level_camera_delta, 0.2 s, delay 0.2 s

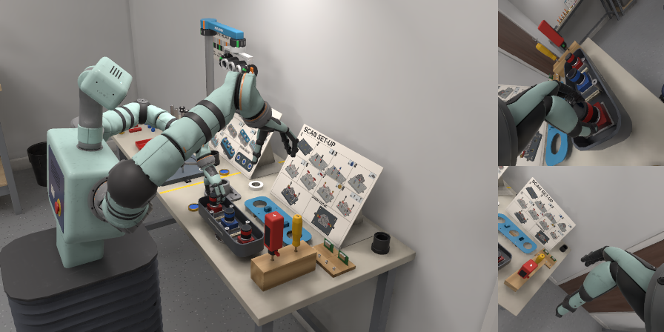R 62 482 996, 0 100 1, 87 0 50, 81, tips 13 -10 103, 18 89 104, 3 90 105. L -112 855 1423, 2 100 0, -66 1 75, 43, tips 13 -11 104, 17 -67 106, 4 -67 105. Base. Camera 1746, 1 46 89, 100 -1 0

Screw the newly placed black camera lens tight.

R500500500t500500500i500500500m500500500 L501500499498420503499t500500500i500500500m500500500 B500500500
